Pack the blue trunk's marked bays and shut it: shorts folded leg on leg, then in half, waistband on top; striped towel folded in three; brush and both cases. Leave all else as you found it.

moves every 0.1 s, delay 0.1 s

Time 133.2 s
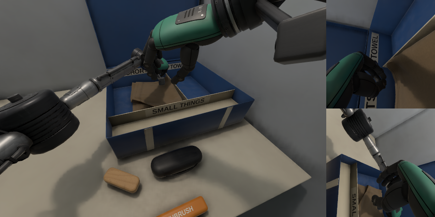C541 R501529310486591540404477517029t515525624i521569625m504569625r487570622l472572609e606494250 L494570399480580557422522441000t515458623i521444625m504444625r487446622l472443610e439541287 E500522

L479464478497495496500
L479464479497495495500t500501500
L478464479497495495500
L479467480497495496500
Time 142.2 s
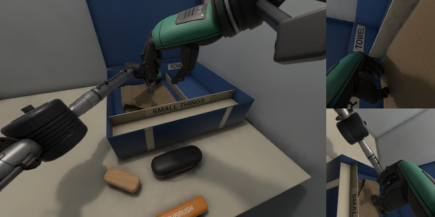C541 R501529310486591540404477517029t515525624i521569625m504569625r487570622l472572609e606494251 L486585403480581555417516447031t514476624i521430625m504430625r487429622l472428610e444546287 E500522

L499482495e482493501
L498474493e480492500
L498471492t499500500e484491499
L498471492e486490499
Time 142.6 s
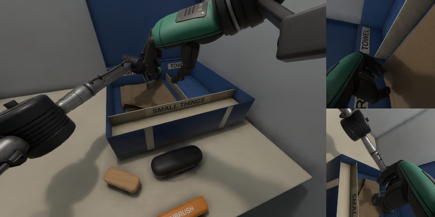C541 R501529310486591540404477517029t515525624i521569625m504569625r487570622l472572609e606494250 L486578401480581555417516447031t517476624i522430625m504430625r487429622l472428610e438544287 E500522

L498473492500499499500i499500500
L494475487499496497500t499500500
L491473480499493495500
L489472476499491494500
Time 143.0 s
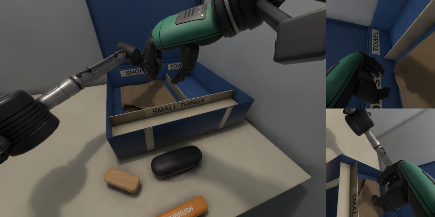C541 R501529310486591540404477517029t515525624i521569625m504569625r487570622l472572609e606494250 L484567396481582554419518444031t515476624i521430625m504430625r487429622l472428610e431541286 E500522

L489472475498490493500
L489472476498490493500
L490473476498490493500
L490473476498490493500
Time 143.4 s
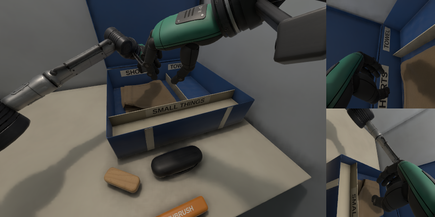C541 R501529310486591540404477517029t515525624i521569625m504569625r487570622l472572609e606494251 L480555386482584551430525433031t515476624i521430625m504430625r487429622l472428610e419539283 E500522

L490474477498491493500
L494483486
L498494495499498499500
hold
